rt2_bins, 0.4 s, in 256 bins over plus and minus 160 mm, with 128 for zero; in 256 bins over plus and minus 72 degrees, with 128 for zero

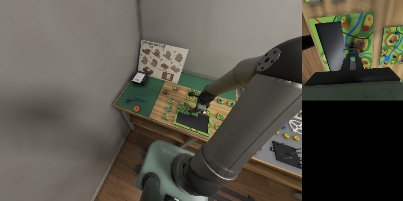R 430 0 76, 0 0 -100, 100 -1 0, 15. Base. Camera -2 176 724, 51 20 -84, 37 -93 0

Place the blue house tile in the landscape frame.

0 129 126 125 128 128 129 255 128 128 128
